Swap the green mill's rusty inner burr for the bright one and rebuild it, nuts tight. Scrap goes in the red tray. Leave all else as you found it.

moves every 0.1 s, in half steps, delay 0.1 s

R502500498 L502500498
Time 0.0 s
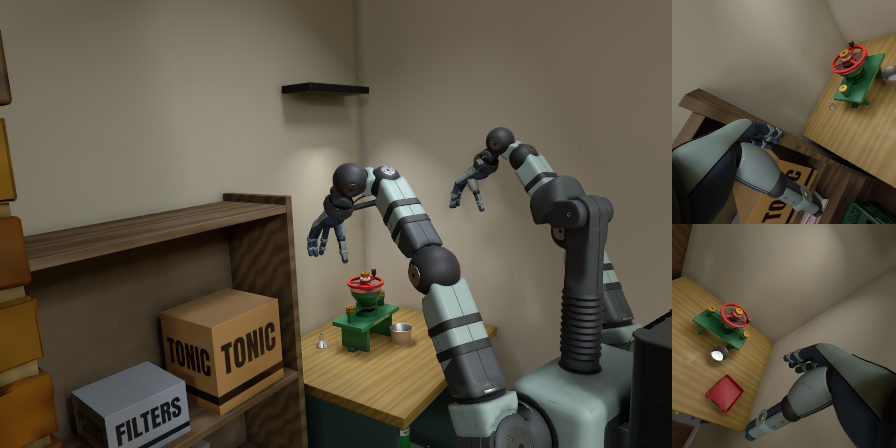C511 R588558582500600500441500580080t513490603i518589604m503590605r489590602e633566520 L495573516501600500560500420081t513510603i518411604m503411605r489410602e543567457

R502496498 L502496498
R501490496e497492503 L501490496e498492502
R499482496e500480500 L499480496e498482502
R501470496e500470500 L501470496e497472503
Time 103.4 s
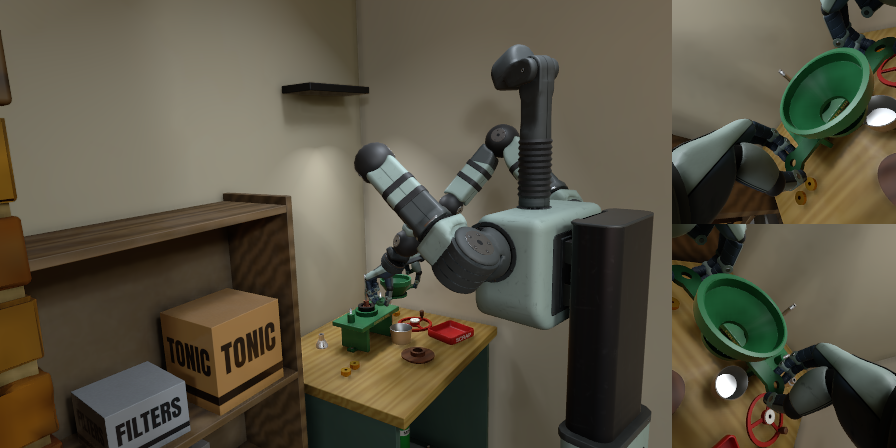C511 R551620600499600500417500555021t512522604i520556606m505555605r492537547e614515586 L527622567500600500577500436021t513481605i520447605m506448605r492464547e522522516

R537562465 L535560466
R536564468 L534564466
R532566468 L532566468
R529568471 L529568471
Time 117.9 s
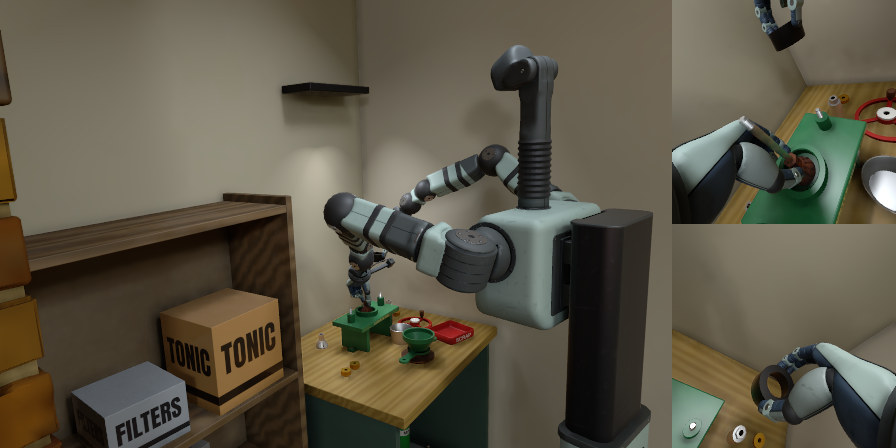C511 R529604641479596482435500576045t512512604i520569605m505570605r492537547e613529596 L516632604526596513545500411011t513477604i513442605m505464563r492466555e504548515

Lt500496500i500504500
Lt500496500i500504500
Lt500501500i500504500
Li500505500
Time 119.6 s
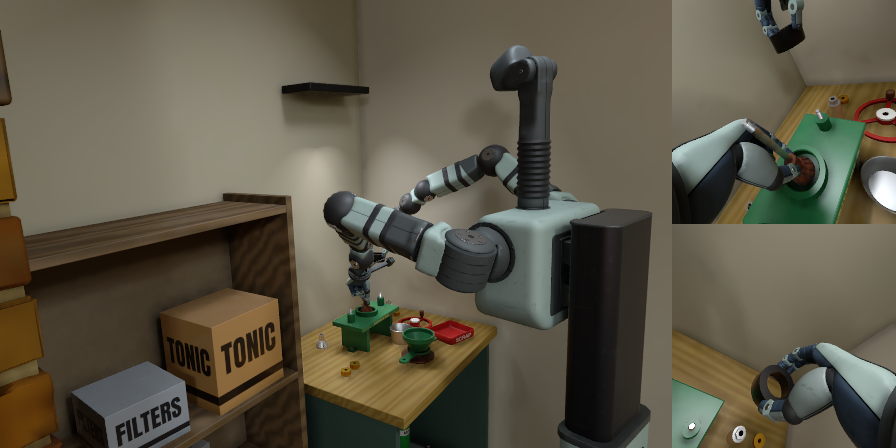C511 R529604641479596482435500576045t512512604i520569605m505570605r492537547e613529596 L516631604526596513545500411003t511472604i513450605m505463556r492466550e504547515

L502456498m500499498r500499498
L502456498
L500450498
L499450496
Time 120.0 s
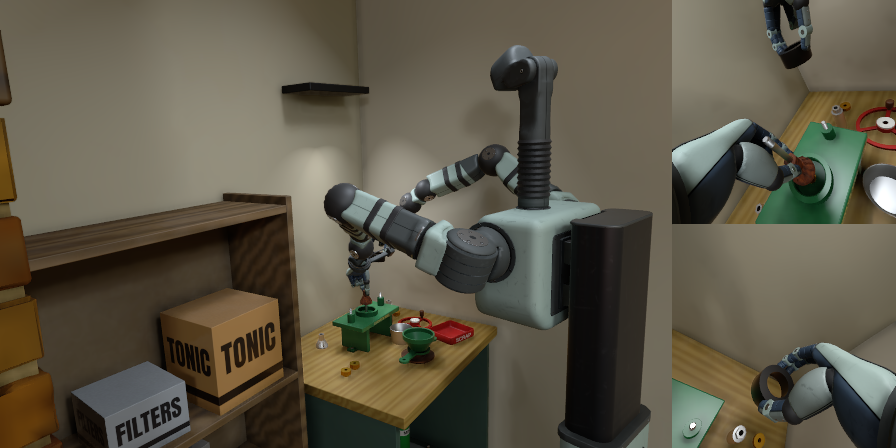C511 R529603641479596482435500576045t512512604i520569605m505570605r492537547e613529596 L516623604526596513545500411003t511472604i513450605m505462553r492465548e505543513

L501454496t507467483r500499499
L501456496
L499458496
L502456498
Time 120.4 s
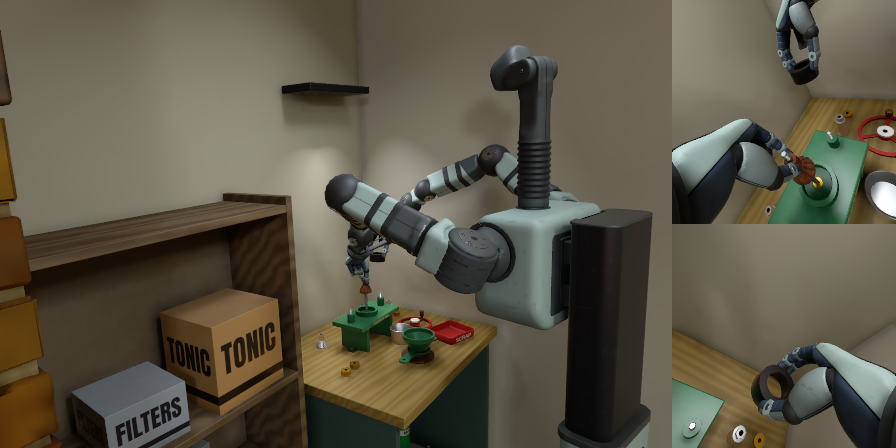C511 R529604641479596482435500576045t512512604i520569605m505570605r492537547e613529596 L516614604526596513545500411003t512472604i513450605m505462553r492464547e505537511

L502456498
L502456498e501492496
L501458496e501492496
L501458496
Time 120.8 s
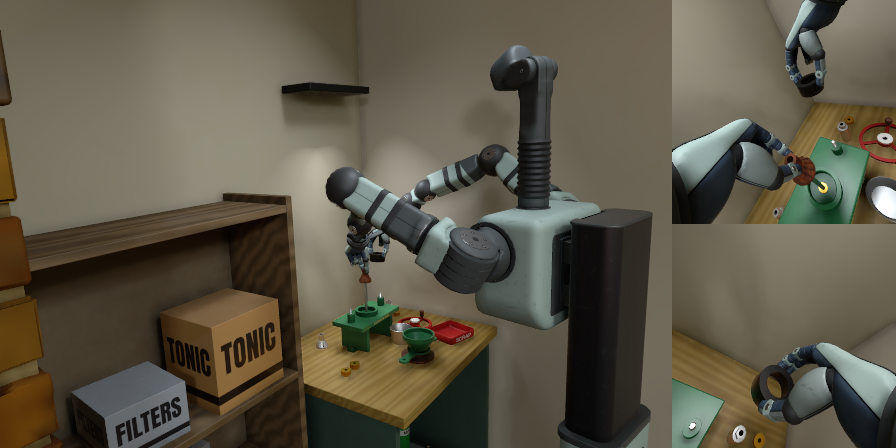C511 R529604641479596482435500576045t512512604i520569605m505570605r492537547e613529596 L516606604526596513545500411003t512472604i513450605m505462553r492464547e506534509

L501456496
L505456497
L520454498500504500500
L542466497498508500500
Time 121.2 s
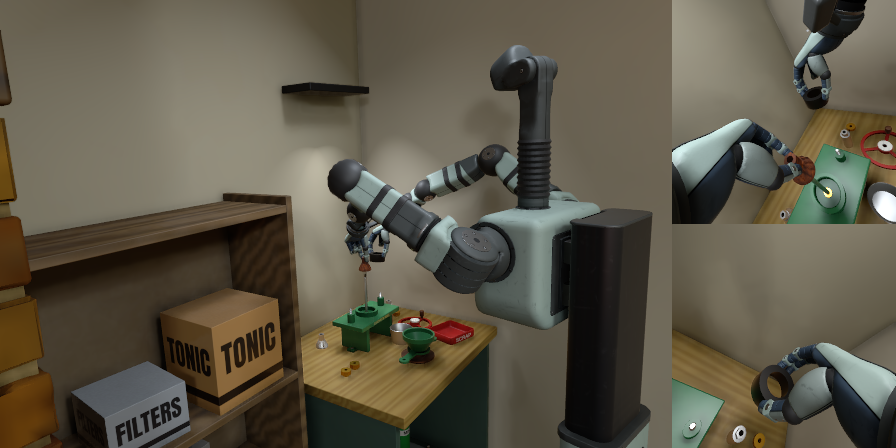C511 R529603641479596482435500576045t512512604i520569605m505570605r492537547e613529596 L517597604526596513545500411003t513472604i513450605m505462553r492464547e508529507

L567494500498512500500
L586524502500514500500
L592546500500516500500
L588554501500516500500
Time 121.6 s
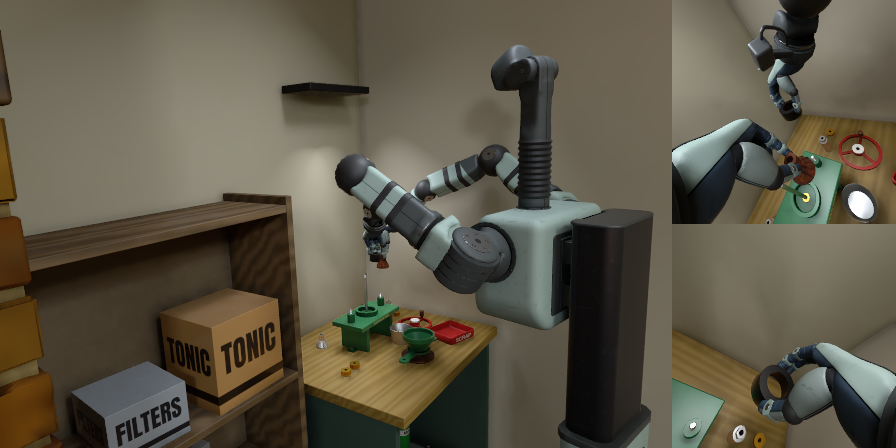C511 R529604641479596482435500576045t512512604i520569605m505570605r492537547e613529596 L533598604527596511536500407003t513472604i513450605m505462553r492464547e511527510

L584560500500516500500
L580562499500514500500
L580566499500514500500
L574568500500514500500e518552547
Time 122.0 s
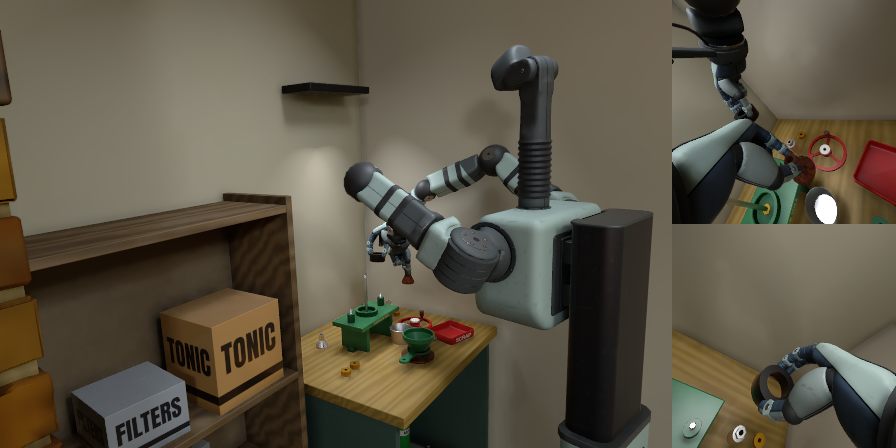C511 R529604641479596482435500576045t512512604i520569605m505570605r492537547e613529596 L551612605528596507525500403003t513472604i513450605m505462553r492464547e516532519

L570572501500516500500i506529483r500499500e520556545
L567574500502516500500
L563576498502514500500
L557582500500514500500
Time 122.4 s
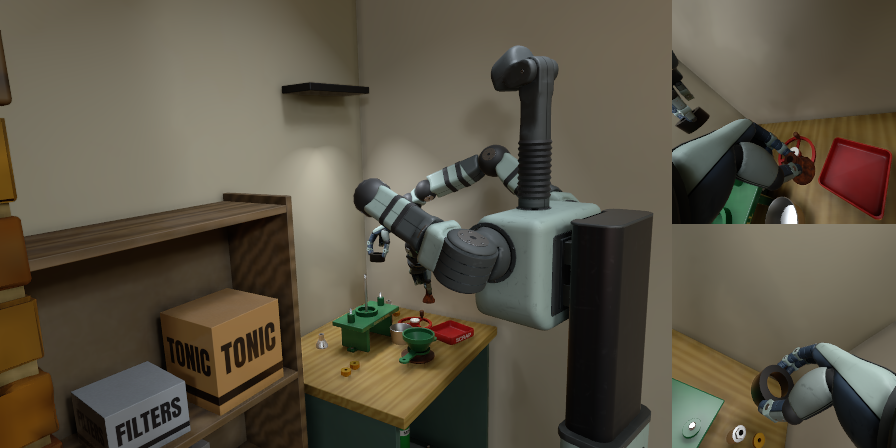C511 R530604641479596482435500576045t512512604i520569605m505570605r492537547e613529596 L567628605529596504514500401003t513472604i514450605m505462553r492464547e521542528

L545584500500514500500
L533582499500512500500
L516570497500508500500
L503552495
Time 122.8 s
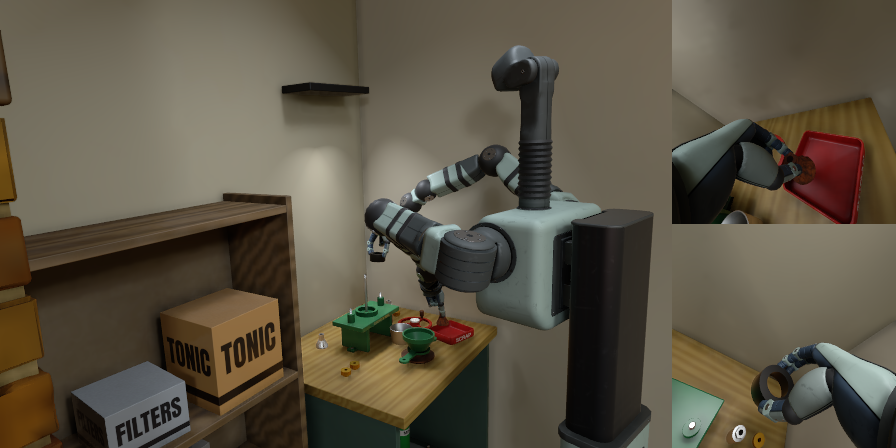C511 R530604641479596482435500576045t512512604i520569605m505570605r492537547e613529596 L576647606529596501504499400003t513472604i514450605m505462553r492463547e527555536

L497536497
L500522498
L501510496
hold
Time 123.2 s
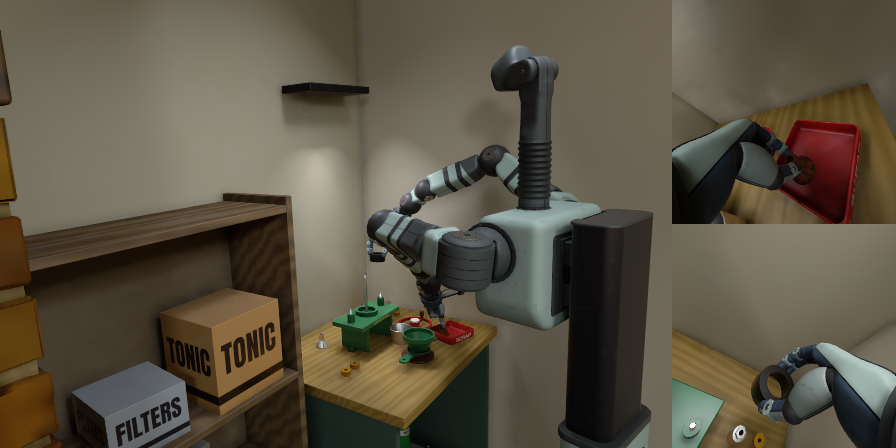C511 R530604641479596482435500576045t512512604i520569605m505570605r492537547e613529596 L576654606529596501504500400003t513472604i514450605m505462553r492463547e528562537

L499500496
hold
L500504498t504474489i504523489
Lt501491497i501508497
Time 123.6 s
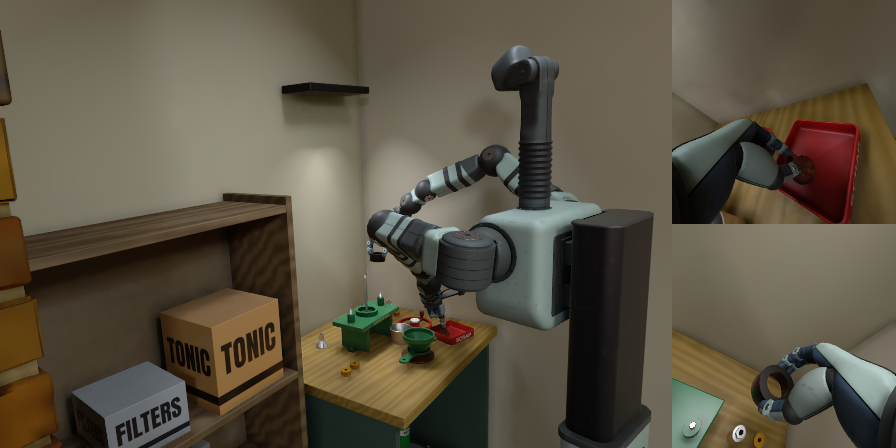C511 R530603641479596482435500576045t512512604i520569605m505570605r492537547e613529596 L576654606529596501504500400003t513472604i514450605m505462553r492463547e528563537

L499502496t499500500i500499500
Lt500501500
hold
Lt500501500i500500499
